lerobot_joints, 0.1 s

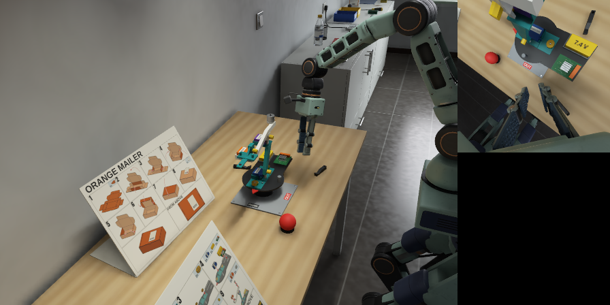R joints 19 26 4 104 19 57 -71, 489 -42 159, -1 31 -95, 71 -67 -22, 28. Torso joints 287. Base. Camera 164 1162 865, 40 -77 -50, -90 -44 -4
{"j1.pos": 18.7, "j2.pos": 25.8, "j3.pos": 3.9, "j4.pos": 103.8, "j5.pos": 18.7, "j6.pos": 57.2, "j7.pos": -71.3, "grip.pos": 20, "t1.pos": 287.4, "forward.pos": 0.0, "left.pos": 0.0, "turn_left.pos": 0.0}

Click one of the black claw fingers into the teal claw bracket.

{"j1.pos": 20.1, "j2.pos": 26.7, "j3.pos": 2.9, "j4.pos": 107.5, "j5.pos": 11.9, "j6.pos": 50.4, "j7.pos": -80.8, "grip.pos": 20, "t1.pos": 287.4, "forward.pos": 0.2, "left.pos": -0.1, "turn_left.pos": 0.0}
